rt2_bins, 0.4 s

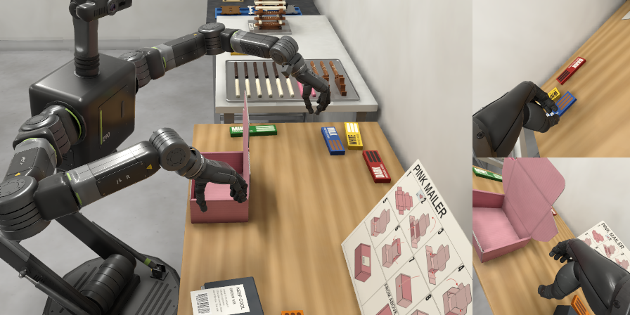R 497 -201 172, 6 6 -100, 64 76 8, 66, tips 15 6 124, 21 88 125, 4 87 125, -13 88 121, -28 90 109. L 612 393 139, 5 0 -100, -99 -13 -5, 6, tips 16 -34 125, 21 -53 126, 4 -57 126, -12 -55 122, -27 -54 109. Base. Camera 838 -1091 896, -27 80 -54, 95 32 0

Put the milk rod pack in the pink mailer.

0 128 128 128 128 128 128 79 128 128 128 128 128 128 128 128 128 128 128 128 128 128 128 138 135 118 128 130 138 185 128 137 128 128 113 128 128 116 128 128 114 128 128 115 128 128 128 128
